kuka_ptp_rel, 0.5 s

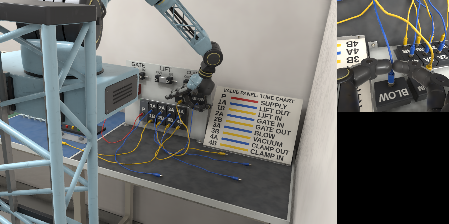R joints -16 71 -42 85 -98 -54 30, 855 -67 1046, 20 25 -95, 2 96 26, 0, tips 0 -14 158, 30 125 157, 0 9 161, -30 123 158. Torso joints 828. Camera -487 -442 1528, 88 33 -34, 37 -93 6

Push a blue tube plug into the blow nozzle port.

SET_thumb({thumb_x 0.0, thumb_y 13.6, thumb_z -8.8})
SET_index({index_x 0.0, index_y -7.0, index_z 5.9})
SET_middle({middle_x 0.0, middle_y -21.2, middle_z -15.9})
SET_ring({ring_x 0.0, ring_y -8.6, ring_z 6.9})
